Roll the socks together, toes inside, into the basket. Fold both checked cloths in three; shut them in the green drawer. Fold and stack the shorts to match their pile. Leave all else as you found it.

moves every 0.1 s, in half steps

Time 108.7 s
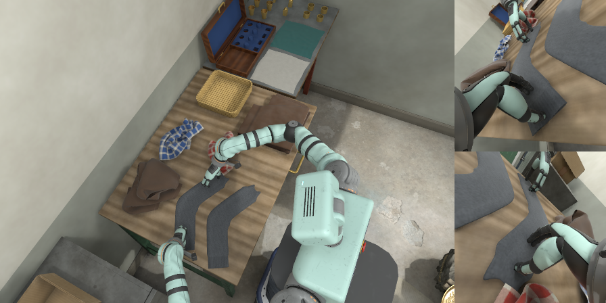C560 R469835403500600500423500437048t513509605i518569605m503570605e557786435 L440835337500600500502500400048t513491605i518430605m504430605e464784246

Ri500501500 L502504500
hold
Rt500499500
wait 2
Rt500504500i500495500m500495500 Lt500495500i500505500m500505500
hold
Rt500505500i500495500 Li500505500m500505500
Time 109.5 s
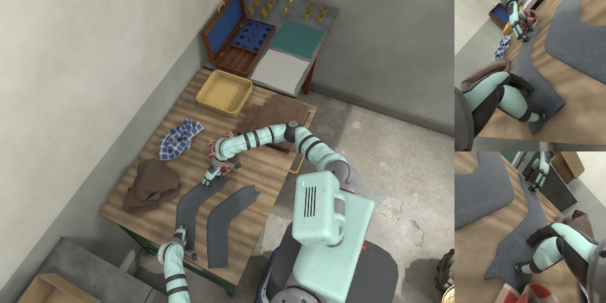C560 R469835403500600500423500437044t512511605i517566605m503567605e556787434 L440835337500600500502500400043t512489605i518434605m504434605e464784246

Ri500495500m500495500 Lt500495500i500505500m500505500
Rt500504500i500495500 Li500505500m500505500
Rt500504500i500495500m500495500 Lt500495500i500505500m500505500
Rt500505500i500495500m500495500 Li500505500m500505500
Ri500495500 Lt500495500i500505500m500505500
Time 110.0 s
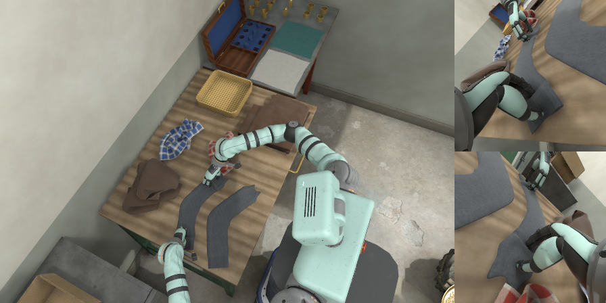C560 R469835403500600500423500437034t512514605i517561605m504561605e556787434 L440835337500600500502500400033t512485605i518440605m504440605e464784246

Rt501505500i500495500m500495500 Lt500495500i500505500m500505500
Rt501505500i500495500m500495500 Lt500494500i500506500m500505500
Rt500505500i500495500 Lt500494500i500506500m500505500
Rt500505500i500494500m500495500 Lt501494500i500506500m500505500
Rt500506500i500494500m500495500 Lt501494500i500507500m500505500
